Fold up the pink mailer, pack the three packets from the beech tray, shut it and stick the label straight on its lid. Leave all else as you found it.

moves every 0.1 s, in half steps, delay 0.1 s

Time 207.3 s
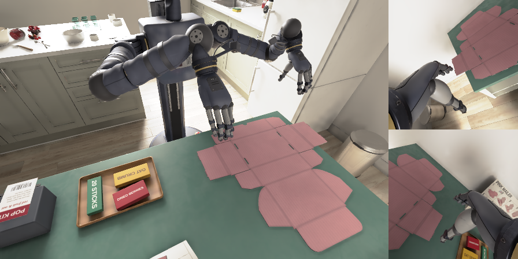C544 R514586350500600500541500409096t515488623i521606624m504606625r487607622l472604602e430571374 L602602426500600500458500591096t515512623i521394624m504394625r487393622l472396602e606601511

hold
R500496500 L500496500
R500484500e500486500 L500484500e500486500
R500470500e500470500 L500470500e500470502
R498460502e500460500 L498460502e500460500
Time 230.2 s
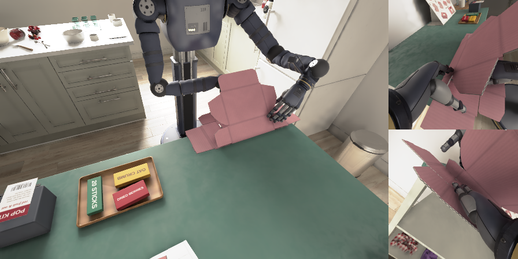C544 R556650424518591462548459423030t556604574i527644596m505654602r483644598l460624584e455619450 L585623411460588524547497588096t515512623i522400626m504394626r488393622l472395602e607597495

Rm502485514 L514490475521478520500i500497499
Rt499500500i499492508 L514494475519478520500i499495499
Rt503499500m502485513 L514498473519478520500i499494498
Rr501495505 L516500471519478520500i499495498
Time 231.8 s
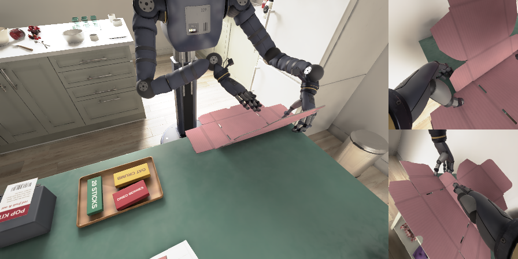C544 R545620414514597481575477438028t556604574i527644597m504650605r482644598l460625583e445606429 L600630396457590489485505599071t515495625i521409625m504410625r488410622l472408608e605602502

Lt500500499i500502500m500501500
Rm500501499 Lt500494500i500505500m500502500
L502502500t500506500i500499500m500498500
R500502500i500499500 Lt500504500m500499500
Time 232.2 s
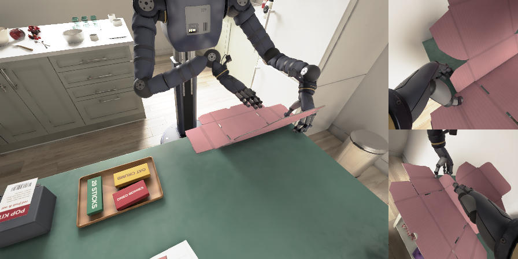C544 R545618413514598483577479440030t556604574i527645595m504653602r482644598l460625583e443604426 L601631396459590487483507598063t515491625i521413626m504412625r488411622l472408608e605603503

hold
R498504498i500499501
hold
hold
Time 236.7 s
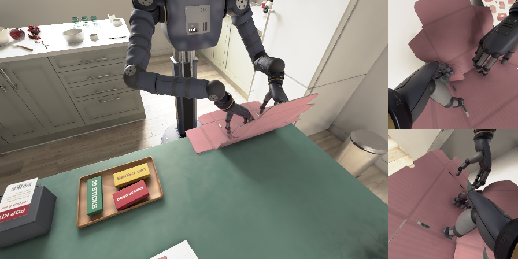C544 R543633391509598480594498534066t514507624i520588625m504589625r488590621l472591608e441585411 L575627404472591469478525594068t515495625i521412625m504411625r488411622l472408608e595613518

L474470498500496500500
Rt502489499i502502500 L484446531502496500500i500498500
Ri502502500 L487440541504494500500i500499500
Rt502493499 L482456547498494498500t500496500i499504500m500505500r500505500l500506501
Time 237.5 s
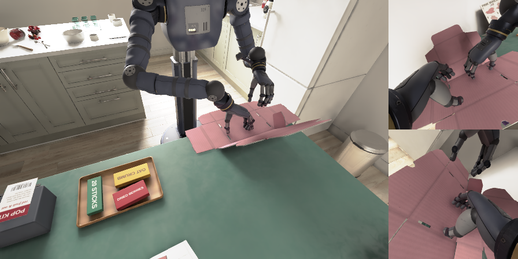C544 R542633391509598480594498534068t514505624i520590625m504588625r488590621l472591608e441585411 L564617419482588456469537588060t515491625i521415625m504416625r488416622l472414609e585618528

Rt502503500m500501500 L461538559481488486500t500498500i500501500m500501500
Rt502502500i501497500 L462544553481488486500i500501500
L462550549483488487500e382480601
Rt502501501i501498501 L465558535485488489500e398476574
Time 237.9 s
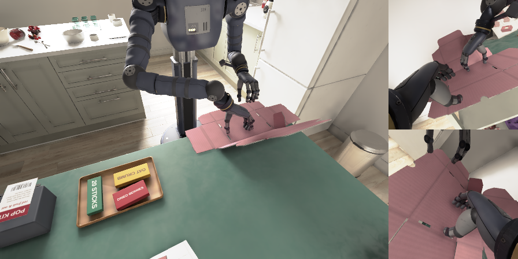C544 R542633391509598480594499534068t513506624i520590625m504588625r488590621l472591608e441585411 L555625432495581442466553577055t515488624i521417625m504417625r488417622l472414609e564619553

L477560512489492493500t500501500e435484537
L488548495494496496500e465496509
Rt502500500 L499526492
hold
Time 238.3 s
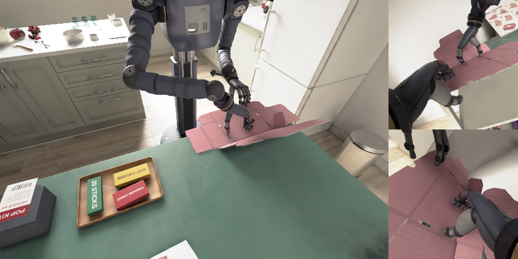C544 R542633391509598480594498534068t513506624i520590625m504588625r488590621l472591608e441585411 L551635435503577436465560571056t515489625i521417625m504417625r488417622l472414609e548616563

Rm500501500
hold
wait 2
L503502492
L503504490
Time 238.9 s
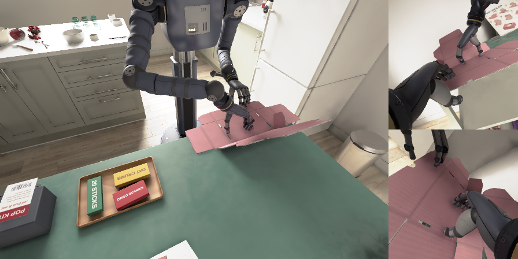C544 R542633391509598480594498534069t513505624i520590625m504589625r488590621l472591608e441585411 L551635435503577436465560572056t515489625i521417625m504417625r488417622l472414609e547616563

hold
Rt502500500
L502502496
hold
L507498483e523508484
L517492457504498502500e554522454
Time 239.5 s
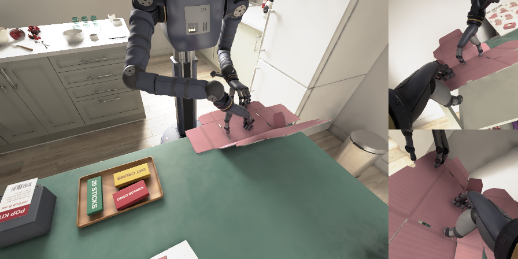C544 R542633391510598480594498535069t513505624i520590625m504589625r488590621l472591608e441585411 L551636435503577436465560572056t515489625i521417625m504417625r488417622l472414609e548616563

L522478450506496502500e563524441
L517452467508498503500e554516450
L512436475511500507500e551514444
L515438463517500509500t500495500e551518418
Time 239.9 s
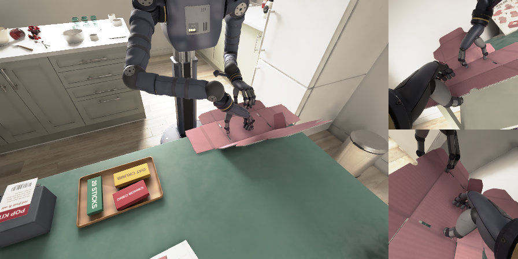C544 R542633391509598480594498534069t513505623i519590625m504589625r488590621l472591608e441585411 L554630428502579439462557573061t515493624i521417625m504417625r488417622l472414609e559620552

L520448449521500510500t500494500e544516395
L525462438523500508500t500493500e535512382
L525476432524498506500e523506381
L528492428522496502500t501491500
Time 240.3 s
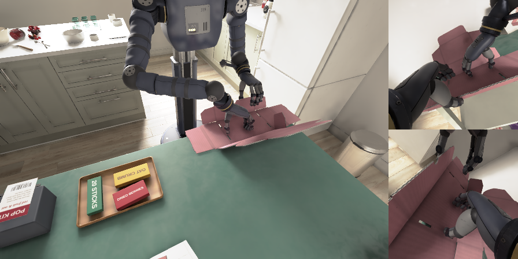C544 R542633391510598480594498534069t513505623i519590625m504589625r488590621l472591608e441585411 L558619419497587451459543580062t515494624i521417625m504417625r488417622l472414609e569624532

L528510426520496500500t501490500
L526526430520498500500t501489500e512488419
L517518463t501488500e521490462
L501492514494500500500t501488500e514500521
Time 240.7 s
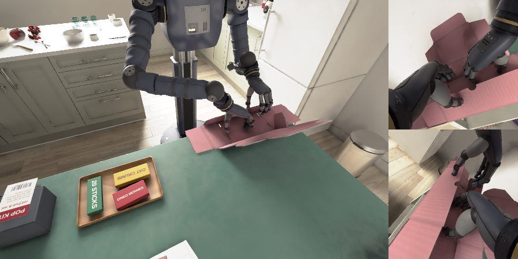C544 R542633391510597480594498534069t513505623i519590625m504589625r488590621l472591608e441585411 L563621405497594466457529585061t515493624i521417625m504417625r488417622l472414609e572622510

L496480550482502501500t501490500e509506569
L501488566480502500500e511504595
L511500569482502501500t499497499e513496609
L521510568484502499500t499500499
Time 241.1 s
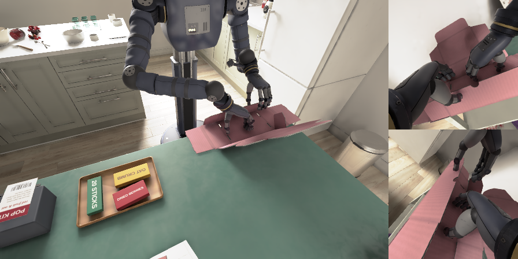C544 R542633391510598480594498534069t513505623i519590625m504589625r488590621l472591608e441585411 L563618414497591458458537583050t516483625i521417625m504417625r488417622l472414609e575623522

L518512552488502499500t498502500
L508508523494502500500t499505500
Lt500506501
hold
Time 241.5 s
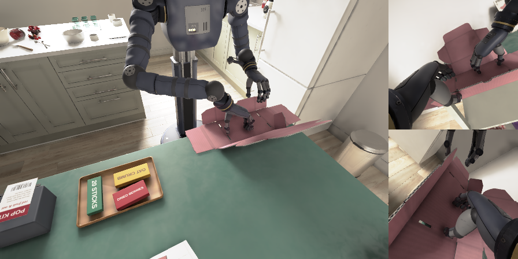C544 R542633391510597480594498534069t513505624i519590625m504589625r488590621l472591608e441585411 L566619425496586449459545579052t515485624i521417625m504417625r488417622l472414609e577620541

hold
Lt500501500
hold
hold
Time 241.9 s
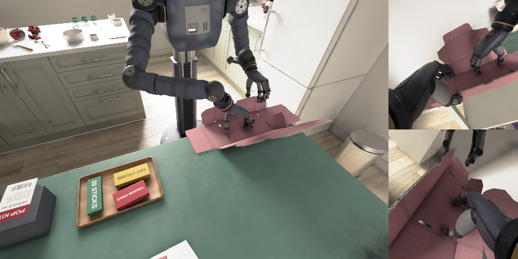C544 R542633391510598480594498534069t513505623i519590625m504589625r488590621l472591608e441585411 L566619425497586449459545580057t515489625i521417625m504417625r488417622l472414609e577620540

L500504496
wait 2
L502502496
L504504496502502500500
L520510500510510507500
L536518503517518513500
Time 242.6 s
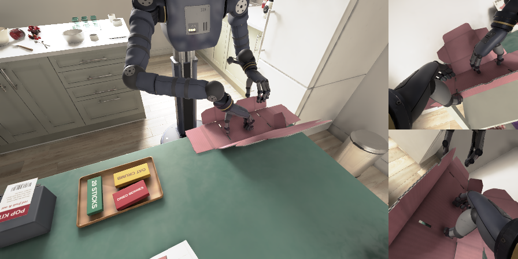C544 R542633391510598480594498534069t513505623i519590625m504589625r488590621l472591608e441585411 L566619425496586450460545580057t515489625i521417625m504417625r488417622l472414609e577620541

L544520503521522516500
L544520503523522516500
L542518503523522514500
L540518501523522516500
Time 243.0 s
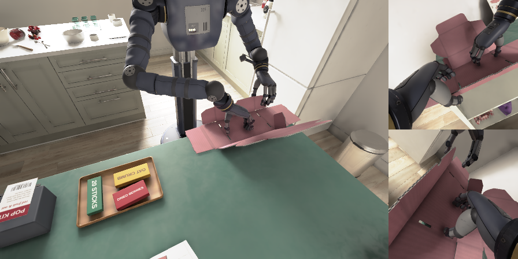C544 R542633391510598480594498534069t513505623i519590625m504589625r488590621l472591608e441585411 L573623427480591465469528591057t515489625i521417625m504417625r488417622l472414609e597610540

L540518499521520516500
L539514491519518514500
L529498462515508509500
L515486433512496505500
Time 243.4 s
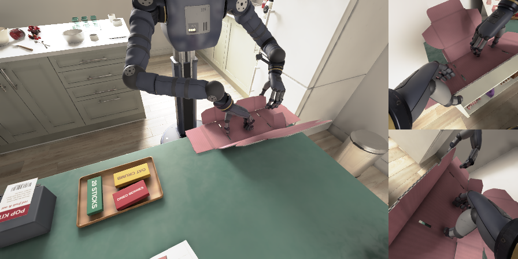C544 R542633391510598480594498534069t513505623i519590625m504589625r488590621l472591608e441585411 L581627428466593484482511598057t515489625i521417625m504417625r488417622l472414609e611598537

L492490423512486503500
L468498427512480503500
L444502445508480503500t501498500
L430506466502482500500
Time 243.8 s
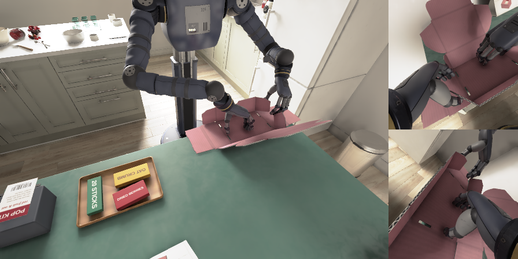C544 R542633391510598480594498534069t513505624i519590625m504589625r488590621l472591608e441585411 L580624414464593489474501596059t513491624i521417625m504417625r488417622l472414609e608602518

L426514492500486500500t503497500m500498500
L429510508498490500500i500499500
L459480509492494495500t503499500
L492446499485498491500
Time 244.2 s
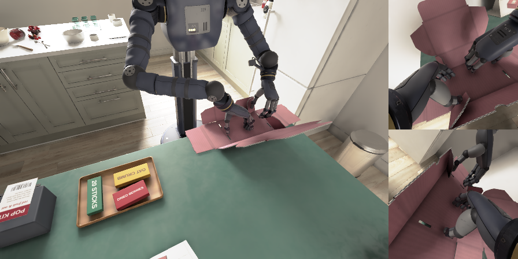C544 R542633391509598480594498534069t513505623i519590625m504589625r488590621l472591608e441585411 L565625412465593486464501593055t515488624i521417625m504417625r488417622l472414609e599609512

L509430493481500488500t501501500
L511434491483500489500e519484489
L507460492490500493500t500502500e531474492
Lt499501500e542462497
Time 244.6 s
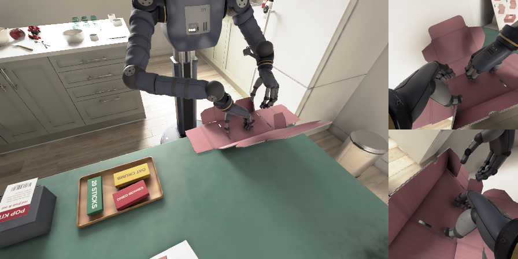C544 R542633391510598480594498534069t513505623i519590625m504589625r488590621l472591608e441585411 L565611411473593473463516592056t516488624i521417625m504417625r488417622l472414609e601607511

L502502496t499501500e546458498
Lt499501500i500499500r500499500l500499500e544456497
L521500510494498494500t499510500i500491500m500491500r500491500l500492498e540462523
L552496530483492483500t500518500i500483500m500483500r500483500l500486495e535470565
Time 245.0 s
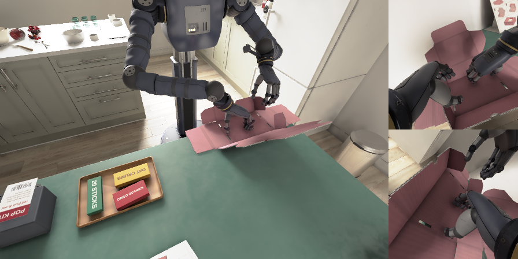C544 R542633391510598480594498534069t513505623i519590625m504589625r488590621l472591608e441585411 L566609411474592472463518591057t515489624i521417625m504417625r488417622l472414609e611598510

L571494546478488478500t500520499i500480499m500480500r500480500l500484493
L576492548476488476500t500514498m500486500
L572502548478488474500r500493500
L562518551480488476500
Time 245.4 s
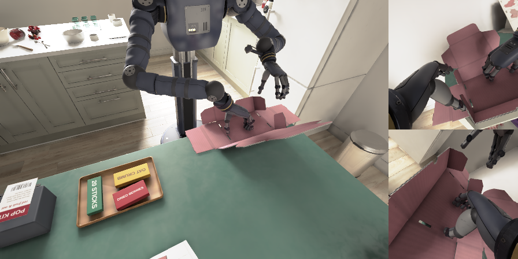C544 R542633391510598480594498534069t513505623i519590625m504589625r488590621l472591608e441585411 L580607420492590456461537584096t515510624i521395624m504396626r488395622l472397603e617591528

L552538558480486476500
L543556566480484476500e475494594
L537568565480484476500e461506587
L531574563482484477500e446520580
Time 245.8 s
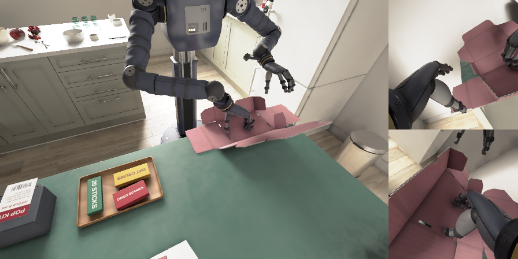C544 R542633391510598480594498534069t513505623i519590625m504589625r488590621l472591608e441585411 L592614433513581443462557572096t515512623i521394624m504394626r488393622l472396602e616587550

L518584556484486479500e431536567
L500594546483488481500e422550548
L493600536483490481500e424556526
L492602525481492480500e435554505
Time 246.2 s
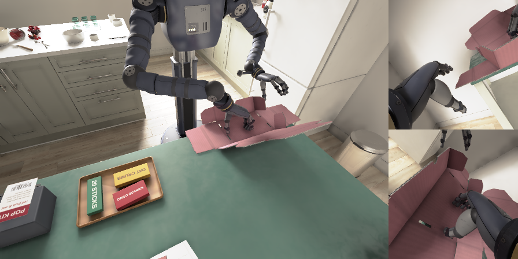C544 R542633391510598480594498534069t513505623i519590625m504589625r488590621l472591608e441585411 L597632446531569435465572560096t515512623i521394624m504394626r488393622l472396602e601594564

L497604512479496482500
L502606494475498484500
L511578467481500488500
L521534439492502495500
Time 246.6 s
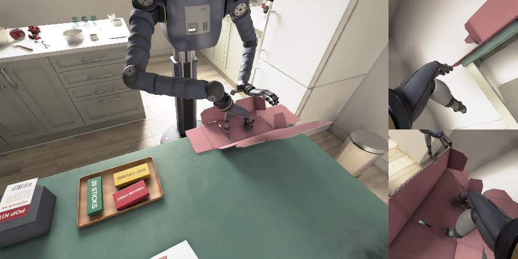C544 R542633391510598480594498534069t513505623i519590625m504589625r488590621l472591608e441585411 L596654450543552426474586545096t515512623i521394624m504394626r488393622l472396602e589607560

L522508446
L510502473
hold
L502502498
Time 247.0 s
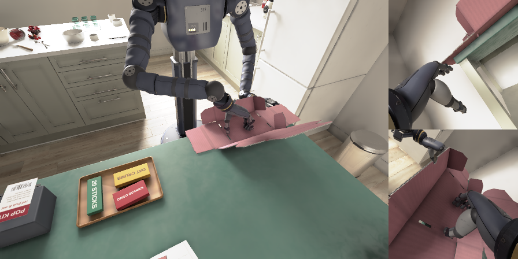C544 R542633391510598480594498534069t513505623i519590625m504589625r488590621l472591608e441585411 L599658440543548424476588541096t515512623i521394624m504394626r488393622l472396602e588612551

hold
hold
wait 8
L500468498503510508500
L500434500507520519500
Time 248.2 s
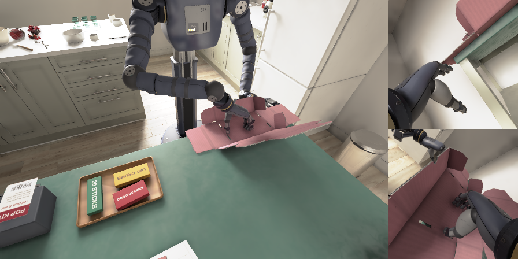C544 R542633391510598480594498534069t513505623i519590625m504589625r488590621l472591608e441585411 L599658440543548424476588542096t515512623i521394624m504394626r488393622l472396602e588612551

L498424500508524523500
L494426498506524523500
L490434493506524523500
L487442489508524523500
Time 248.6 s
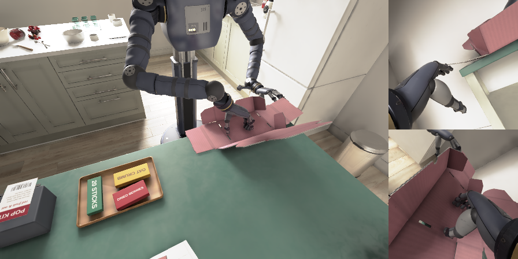C544 R542633391510598480594498534069t513505623i519590625m504589625r488590621l472591608e441585411 L598642441522557421471581550096t515512623i521394624m504394626r488393622l472396602e600598559

L487444487508524523500
L485446487508524523500
L473448482507518519500i500498499
L460448475505508514500
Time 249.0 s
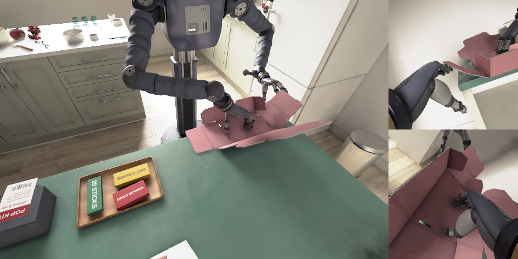C544 R542633391510598480594498534069t513505623i519590625m504589625r488590621l472591608e441585411 L593630439497564423467572561096t515512623i521396625m504394626r488393622l472396602e612585559

L450454468507498513500
L444464468509492511500i501498499e501526464
L438474467511486509500e489548455
L439482465511482507500e472568448
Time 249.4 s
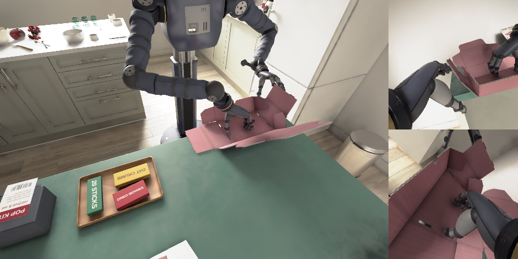C544 R542633391510598480594498534069t513505623i519590625m504589625r488590621l472591608e441585411 L582619434490566426460565564096t515512623i520394624m504394626r488393622l472396602e614586555

L461490461514480505500
L489496457514480503500i501500500
L504498454512486503500i501503501
L510500455512490505500i501505502
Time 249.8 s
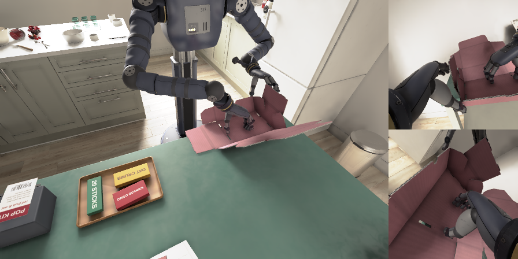C544 R542633391510598480594498534069t513505623i519590625m504589625r488590621l472591608e441585411 L574616427497573431448558563096t515512623i521393623m504394626r488393622l472396602e608600542

L514500455510494505500i501506502
L511500457508500505500i501506502
L495502463504512506500t501498501i501506502
L478504470501522508500t501497501
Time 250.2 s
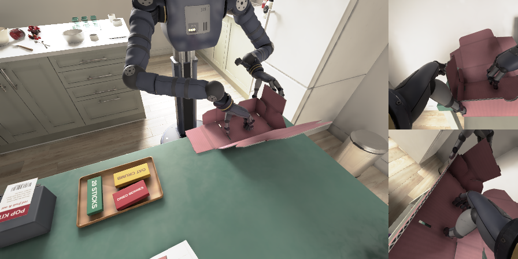C544 R542633391510598480594498534069t513505623i519590625m504589625r488590621l472591608e441585411 L576616418497577437443551565096t514514622i521399625m504394626r488393622l472396602e606604532

L478508474507524511500i500504501
L484512477515522513500t502495502i500502500
L496516480521514516500t503495502i501501500e533468468
L509518485525504516500t503494502i501501500
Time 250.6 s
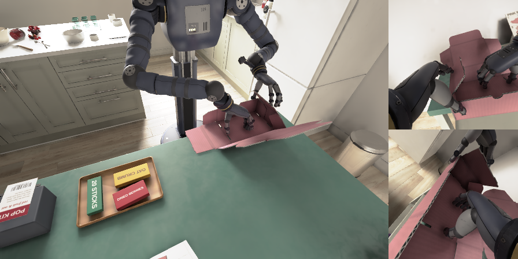C544 R542633391510597480594498534069t513505624i519589625m504589625r488590621l472591608e441585411 L571616414481580443451543576096t514515622i520403626m504394626r488393622l472396602e611599528

L515518491525500514500i501500500
L514520495523500512500t502494502
L510526495519500510500i499503501
L504532494517500509500i497504501
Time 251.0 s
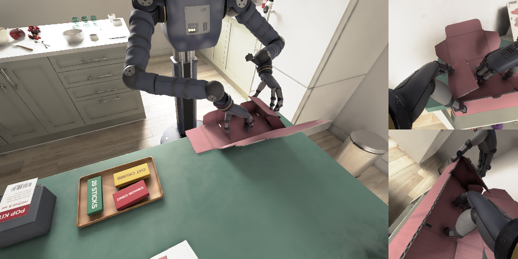C544 R542633391510597480594498534069t513506623i519590625m504589625r488590621l472591608e441585411 L572618413472585455449526582096t516512623i523400626m504393625r488393622l472396602e616594523

Li497505501
Lt499497500i496507501m499504501
Lm498505502
Li495509502m498506502
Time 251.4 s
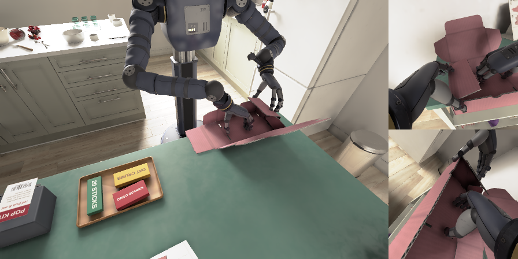C544 R542633391510597480594498534069t512506623i518590625m504589625r488590621l472591608e441585411 L573618413469585458449523583096t517511623i524400626m505390624r488393622l472396602e617593522

Li495510502
Li494510502m498506502
Lt499497500i494508501m498507502
L504532496
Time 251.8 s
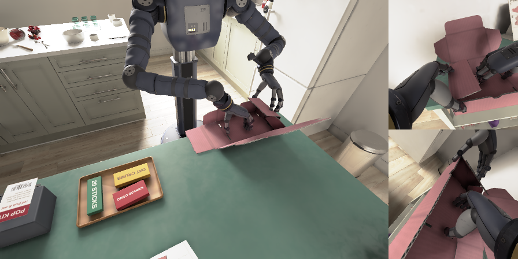C544 R542633391510597480594498534069t512506623i518590625m504589625r488590621l472591608e441585411 L572618413469585457449523583096t516511623i523401626m504391624r488393622l472396602e616593522

Li494508501m499508502
Lt499497501i495509502m499508503
Lm499509503
Lt499496501i495508501
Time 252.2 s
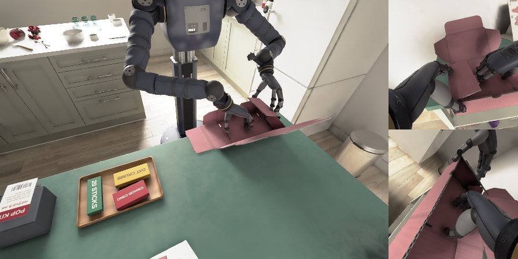C544 R542633391510597480594498534069t512506623i518590625m504589625r488590621l472591608e441585411 L572618413470585457449524583096t515511623i521401626m504392625r488393622l472396602e616593523

R496520498 Li495507501
R496488498 Lm499509502
R490462495506502504500t503498501i502498500e489474487 Li496506501
R475458484512514503500t501495501i501503500m500504500r500504501l500503499 Lt499496501i497505501m498509503
